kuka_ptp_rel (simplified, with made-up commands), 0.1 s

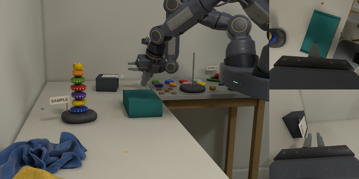R joints 21 62 -14 110 -4 -89 84, 557 -414 131, 92 -39 -4, 3 -1 100, 18. L joints 11 56 32 91 132 -32 -33, 556 27 133, 21 -39 -90, -96 -27 -11, 0. Torso joints 550. Base. Camera 773 1319 407, -13 -97 -22, -99 14 1

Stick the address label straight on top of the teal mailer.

L: PTP_REL {A1 2.17, A2 1.20, A3 2.24, A4 -1.92, A5 2.03, A6 -1.73, A7 -2.24}
L: GRIP(0.4)
